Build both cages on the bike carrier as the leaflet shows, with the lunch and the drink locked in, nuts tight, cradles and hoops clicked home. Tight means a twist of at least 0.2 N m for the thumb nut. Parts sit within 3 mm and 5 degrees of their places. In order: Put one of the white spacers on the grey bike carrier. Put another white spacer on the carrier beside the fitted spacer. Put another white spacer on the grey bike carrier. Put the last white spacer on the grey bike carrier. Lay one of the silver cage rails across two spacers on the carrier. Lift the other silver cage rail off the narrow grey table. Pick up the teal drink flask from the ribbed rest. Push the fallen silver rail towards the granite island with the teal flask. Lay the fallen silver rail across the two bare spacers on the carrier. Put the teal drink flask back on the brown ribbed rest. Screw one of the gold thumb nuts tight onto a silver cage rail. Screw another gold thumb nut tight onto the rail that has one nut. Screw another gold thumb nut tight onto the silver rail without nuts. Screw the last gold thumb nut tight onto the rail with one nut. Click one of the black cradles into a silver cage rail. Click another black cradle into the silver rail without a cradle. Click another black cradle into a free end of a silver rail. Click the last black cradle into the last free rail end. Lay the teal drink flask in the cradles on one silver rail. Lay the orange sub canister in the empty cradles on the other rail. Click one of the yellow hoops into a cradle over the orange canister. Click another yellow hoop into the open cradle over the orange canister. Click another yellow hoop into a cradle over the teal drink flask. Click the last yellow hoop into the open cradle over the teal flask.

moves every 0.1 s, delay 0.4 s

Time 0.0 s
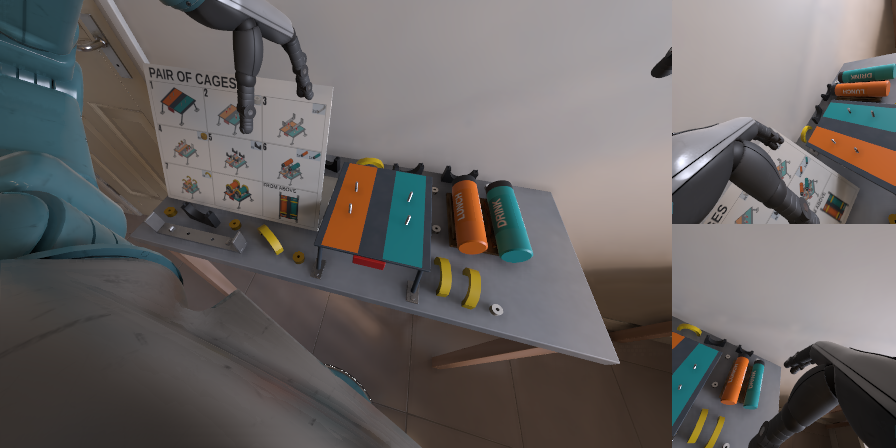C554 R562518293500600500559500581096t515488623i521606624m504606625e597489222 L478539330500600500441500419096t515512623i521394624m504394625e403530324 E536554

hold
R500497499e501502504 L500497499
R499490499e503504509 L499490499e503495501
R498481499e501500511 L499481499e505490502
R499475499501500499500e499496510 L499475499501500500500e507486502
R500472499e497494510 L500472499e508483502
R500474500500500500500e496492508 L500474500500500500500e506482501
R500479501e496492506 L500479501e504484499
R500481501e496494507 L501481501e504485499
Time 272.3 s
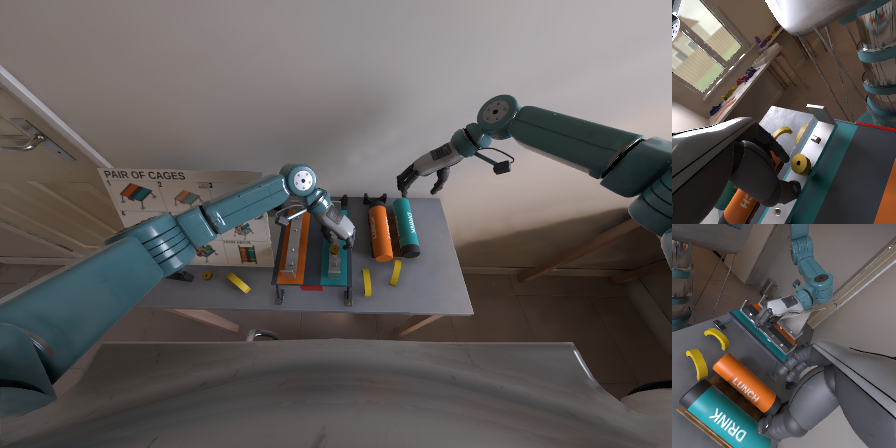C557 R554613350500600500400500498064t515507624i524586625m507586625e607549291 L500637322500600500408500539013t511472623i516432625m506456575e424582290 E500557

L482501508
L489500499
L500500488
L501501482i500504500
L495501481
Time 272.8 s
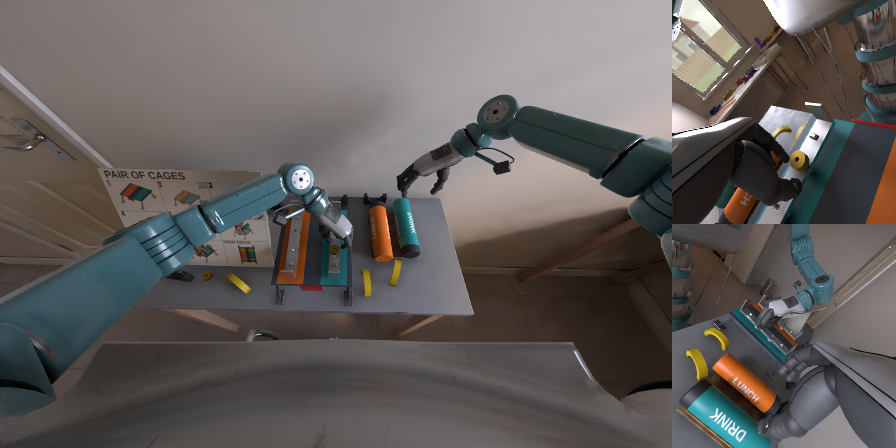C557 R554613350500600500400500498064t515507624i524586625m507586625e606549291 L496637324500600500408500540016t515475624i516432625m506456575e422581290 E500557

L486500486
L486501490i501507499
L508501487i502510498e500501500
L531501484i501509498
L526500494i501505499
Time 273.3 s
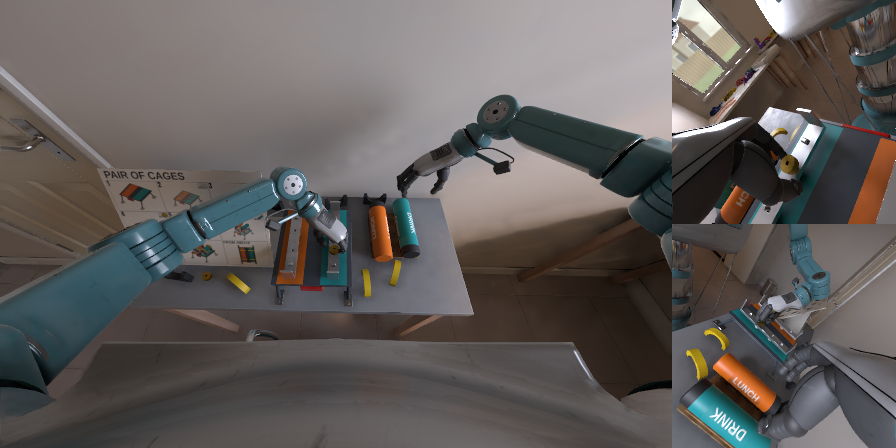C557 R554613350500600500400500498064t515507624i524586625m507586625e606549291 L494637318500600500408500539019t515475624i514426626m506456574e416583287 E500557

L506500510i500500501
L499500518t498497500i499497501
L504500519i499496501
L514500515t492498500
L516499511t492495499
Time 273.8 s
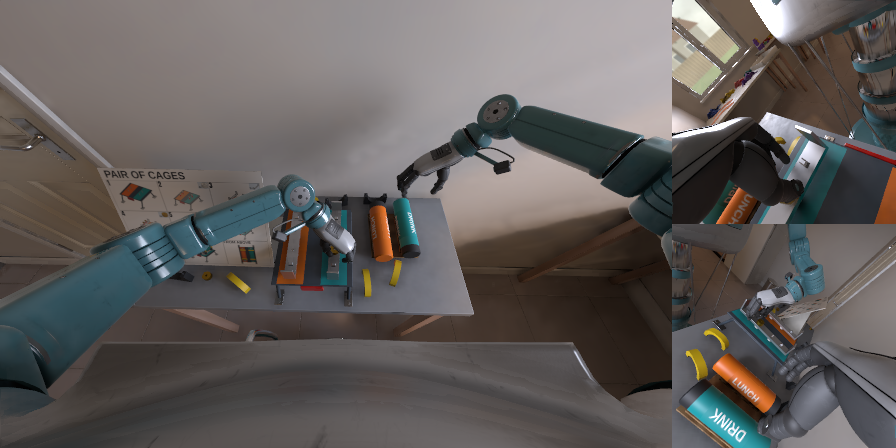C557 R554613350500600500400500498064t515507624i524586625m507586625e606549291 L500637313500600500408500539016t518477625i516435624m506456574e420583288 E500557

L493499514t493490498
L471499518t490485498
L476500507t493487498
L494500490t501498500
L500500482t504503500
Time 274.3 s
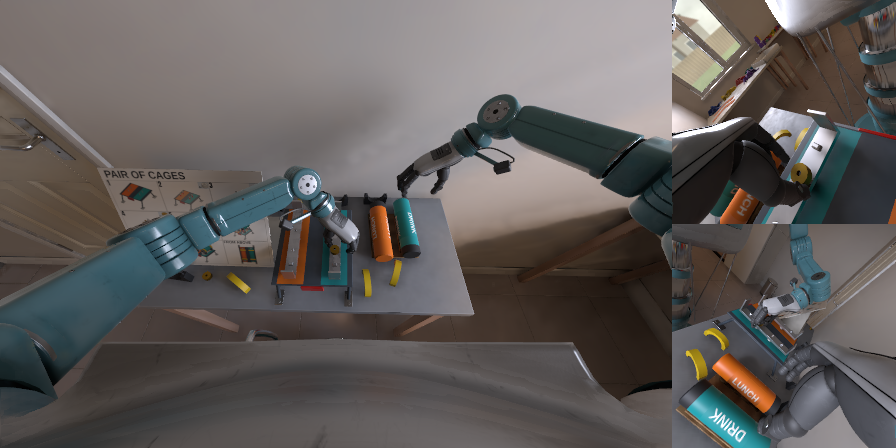C557 R554613350501600500400501498064t515507624i524586625m507586625e607549291 L502637320499600500408499539026t520485626i515432626m506456575e425582291 E500557

L495501482t504504501i501503499
L486501487
L483501491i501506499
L497501492i501509499
L513501493500499501500t500503500i501507499
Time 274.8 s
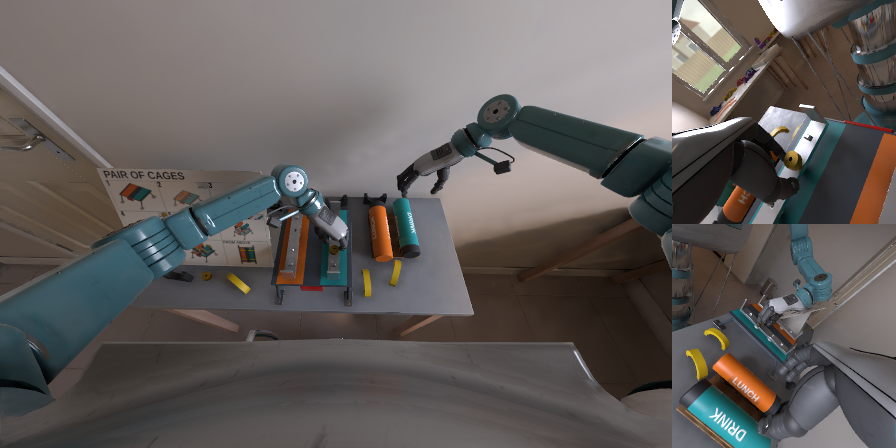C557 R554613350500600500400500498064t515507624i524586625m507586625e606549291 L495636319500600500408500539016t514473624i514428626m506456575e418582288 E500557

L518500501500494500500
L512500510500485500500t500496500i500503500
L505500510500473500500
L501500504500465500500
L500499500500475499500t500494500i499499501e486504489
